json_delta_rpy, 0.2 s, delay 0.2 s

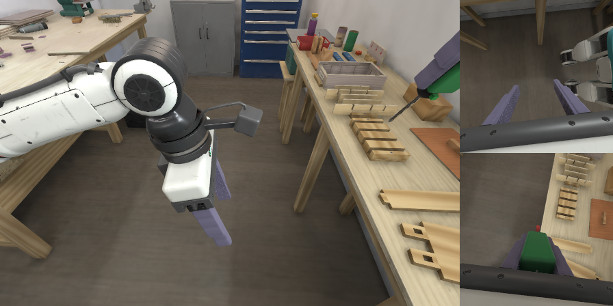R 482 -330 347, 39 1 -92, 0 -100 0, 42. L 361 12 152, 0 -25 -97, -100 -1 0, 78. Base. Head 0 43. Camera 153 0 496, 73 0 -68, 0 -100 0

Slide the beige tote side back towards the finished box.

{"right": {"grip": 0.25}, "base": {"forward": 59.6, "left": 0.0, "turn_left": -0.1}}
